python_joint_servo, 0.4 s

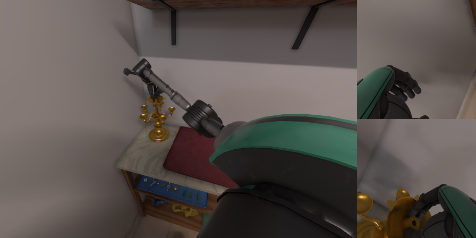R joints 67 33 -31 61 10 -98 59, 627 -442 295, 0 -4 -100, 46 -89 4, 16, tips 17 30 124, 24 61 125, 8 62 125, -10 43 55, -22 41 50. L joints -41 12 0 132 3 -54 6, 268 230 -13, -3 4 -100, -100 5 4, 39, tips 15 -20 124, 21 -74 125, 4 -74 126, -12 -75 122, -28 -76 109. Torso joints 378. Base. Head -46 34. Camera 71 -64 604, 57 -59 -57, -72 -70 1
right.servo_j([1.168, 0.573, -0.549, 1.063, 0.167, -1.709, 1.034])
right.gripper.move(0.016)
right.move_thumb(0.017, 0.030, 0.124)
right.move_index(0.024, 0.061, 0.125)
right.move_middle(0.008, 0.062, 0.125)
right.move_ring(-0.010, 0.043, 0.055)
right.move_little(-0.022, 0.041, 0.050)
left.servo_j([-0.718, 0.205, 0.004, 2.301, 0.051, -0.949, 0.108])
left.gripper.move(0.039)
left.move_thumb(0.015, -0.020, 0.124)
left.move_index(0.021, -0.074, 0.125)
left.move_middle(0.004, -0.074, 0.126)
left.move_ring(-0.012, -0.075, 0.122)
left.move_little(-0.028, -0.076, 0.109)
torso.move(0.378)
base.move(0.000, 0.000, 0.000)
head.move(-0.799, 0.595)

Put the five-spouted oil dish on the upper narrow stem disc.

right.servo_j([1.104, 0.609, -0.528, 1.129, 0.214, -1.652, 0.967])
right.gripper.move(0.001)
right.move_thumb(0.018, 0.065, 0.108)
right.move_index(0.021, 0.046, 0.119)
right.move_middle(0.005, 0.043, 0.115)
right.move_ring(-0.010, 0.044, 0.055)
right.move_little(-0.021, 0.041, 0.051)
left.servo_j([-0.719, 0.205, 0.004, 2.302, 0.051, -0.947, 0.108])
left.move_thumb(0.015, -0.019, 0.124)
left.move_middle(0.004, -0.074, 0.125)
left.move_little(-0.027, -0.077, 0.109)
